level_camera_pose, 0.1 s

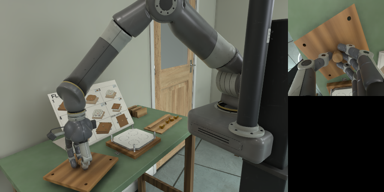R -245 420 616, 0 100 -1, -58 0 81, 23, tips 0 -21 175, 30 13 175, 0 26 179, -30 13 175. Base. Camera 1279, -1 27 96, 100 3 0
R439605404500600499442500581023t500500500i500500500m500500500r500500500 B500500500

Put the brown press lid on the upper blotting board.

R444598411500600499445500584008t500511495m500483495
